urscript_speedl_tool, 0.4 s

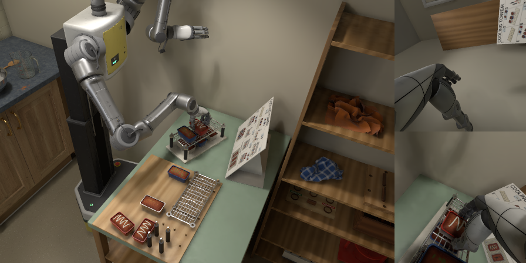R 77 1111 1321, 0 100 0, 73 0 68, 49, tips 13 18 134, 25 83 136, 6 83 136, -11 84 132. L 42 730 1573, 53 37 76, -84 35 42, 104, tips 9 10 133, 25 -112 135, 6 -113 135, -11 -113 131. Camera 1245, 4 66 75, 100 -7 0

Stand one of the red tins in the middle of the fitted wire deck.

speedl(in_tool([0.000, 0.001, 0.008, 0.00, 0.00, 0.00]), a=5) # right
rq_move(129) # right
set_thumb([-0.002, -0.038, 0.006]) # right
set_index([0.002, 0.024, 0.002]) # right
set_middle([-0.001, 0.012, 0.003]) # right
set_ring([0.000, 0.008, 0.001]) # right
speedl(in_tool([0.000, 0.000, 0.000, 0.00, 0.00, 0.00]), a=5) # left
rq_move(0) # left
set_thumb([0.000, 0.000, 0.000]) # left
set_index([0.000, 0.000, 0.000]) # left
set_middle([0.000, 0.000, 0.000]) # left
set_ring([0.000, 0.000, 0.000]) # left
